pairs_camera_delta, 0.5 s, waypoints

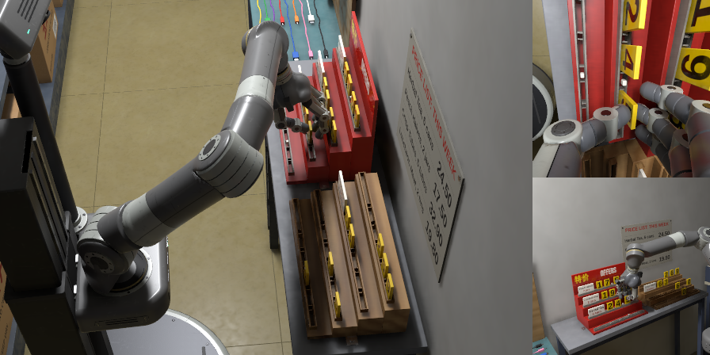R 93 -123 1939, 35 62 70, 93 -30 -20, 1, tips 0 -1 170, 30 31 178, 0 24 181, -30 31 178. Camera 1448, -2 -68 -73

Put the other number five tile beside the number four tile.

position x=+0 y=+2 z=+2 rotation rx=+0.1 ry=+0.0 rz=+0.0 grip=+15 thumb thumb_x=+0 thumb_y=-12 thumb_z=+6 index index_x=+0 index_y=+0 index_z=+0 middle middle_x=+0 middle_y=+4 middle_z=+0 ring ring_x=+0 ring_y=+0 ring_z=+0
